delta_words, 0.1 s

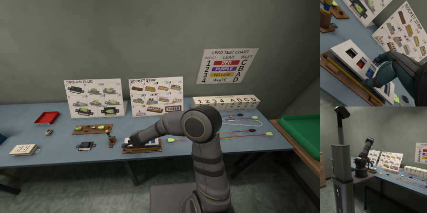R -117 656 394, 0 100 0, -6 0 100, 52, tips 13 8 104, 18 73 106, 3 74 105. Base. Camera 724, 0 68 73, 100 0 0

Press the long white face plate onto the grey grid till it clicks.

R down 9 near 1 tipaway 1 close 15t501525495i500484499m500489499 B500500500
